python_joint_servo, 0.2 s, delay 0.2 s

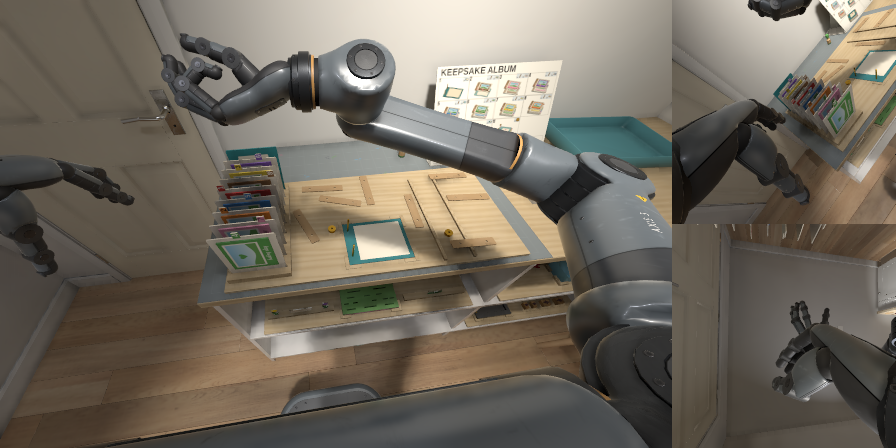R joints 63 52 -53 111 -35 19 -25, 501 125 456, 43 75 50, -41 65 -64, 14, tips 17 32 123, 25 63 125, 6 62 125, -13 40 67. L joints 67 146 -64 136 -48 46 164, 372 294 307, 0 1 -100, -94 34 0, 96, tips 17 13 122, 29 -106 123, 6 -107 125, -18 -107 121. Torso joints 676. Base. Head -8 52. Camera 125 -10 574, 61 -9 -79, -14 -99 0
right.servo_j([1.098, 0.912, -0.930, 1.931, -0.612, 0.339, -0.435])
right.gripper.move(0.014)
right.move_thumb(0.017, 0.032, 0.123)
right.move_index(0.025, 0.063, 0.125)
right.move_middle(0.006, 0.062, 0.125)
right.move_ring(-0.013, 0.040, 0.067)
left.servo_j([1.166, 2.544, -1.119, 2.380, -0.844, 0.803, 2.858])
left.gripper.move(0.096)
left.move_thumb(0.017, 0.013, 0.122)
left.move_index(0.029, -0.106, 0.123)
left.move_middle(0.006, -0.107, 0.125)
left.move_ring(-0.018, -0.107, 0.121)
torso.move(0.676)
base.move(0.000, 0.000, 0.000)
head.move(-0.139, 0.906)

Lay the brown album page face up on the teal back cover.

right.servo_j([1.105, 0.773, -0.948, 1.913, -0.136, -0.214, 0.181])
right.gripper.move(0.015)
right.move_thumb(0.017, 0.031, 0.124)
right.move_index(0.025, 0.062, 0.124)
right.move_ring(-0.013, 0.040, 0.068)
